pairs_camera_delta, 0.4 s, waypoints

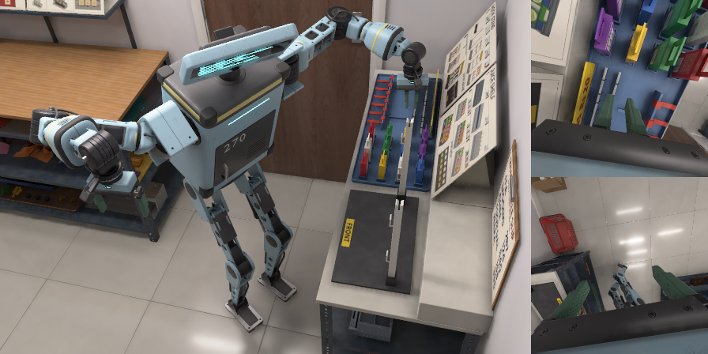R -368 83 1412, 9 71 70, -97 -9 21, 110. L 558 -277 2082, 11 80 58, -97 -5 25, 21. Base. Camera 1448, -10 -71 -70

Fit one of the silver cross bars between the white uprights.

R: position x=+0 y=+0 z=+0 | L: position x=+32 y=-21 z=+59 rotation rx=+3.8 ry=+1.6 rz=+3.2 | base forward=+0 left=+0 turn_left=+0.0
